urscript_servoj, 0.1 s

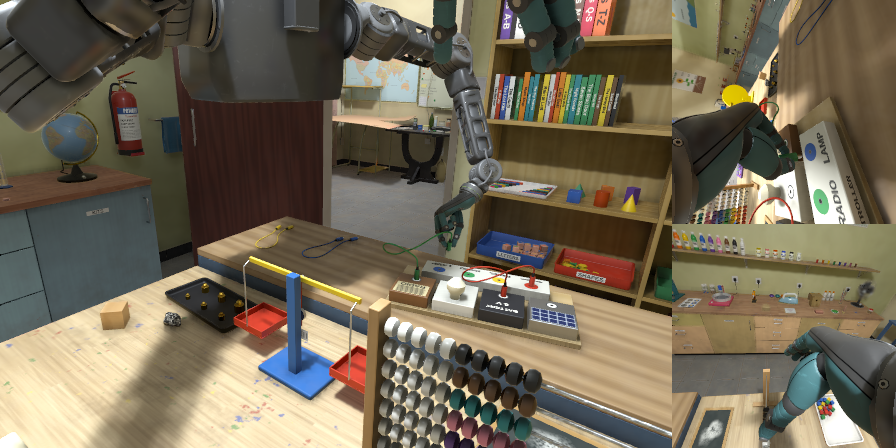R joints 59 46 -36 105 -123 82 -120, 616 -205 565, 10 44 -89, 98 -19 1, 96, tips 15 -12 123, 21 106 124, 4 106 125, -13 107 122. L joints 39 87 -102 95 -32 49 -8, 224 414 118, 39 -36 -85, 69 72 1, 0, tips 16 -37 124, 16 -60 126, 7 -45 63, -10 -43 56. Torso joints 571. Base. Camera 801 -549 539, -69 64 -33, 68 74 2
servoj([1.0347, 0.8008, -0.6288, 1.8286, -2.1452, 1.4260, -2.0989]) # right
rq_move(0) # right
set_thumb([0.015, -0.012, 0.123]) # right
set_index([0.021, 0.106, 0.124]) # right
set_middle([0.004, 0.106, 0.125]) # right
set_ring([-0.013, 0.107, 0.122]) # right
servoj([0.6889, 1.5184, -1.7735, 1.6625, -0.5582, 0.8620, -0.1333]) # left
rq_move(254) # left
set_thumb([0.016, -0.037, 0.124]) # left
set_index([0.016, -0.060, 0.126]) # left
set_middle([0.007, -0.045, 0.063]) # left
set_ring([-0.010, -0.043, 0.056]) # left
set_torso([0.571])
set_base([0.000, 0.000, 0.0000])

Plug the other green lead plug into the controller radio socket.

servoj([0.6188, 1.3867, -1.7500, 1.4261, -0.2466, 0.9977, -0.5054]) # left
rq_move(255) # left
set_thumb([0.018, -0.052, 0.119]) # left
set_index([0.019, -0.044, 0.120]) # left
set_middle([0.007, -0.045, 0.062]) # left
set_ring([-0.010, -0.042, 0.056]) # left
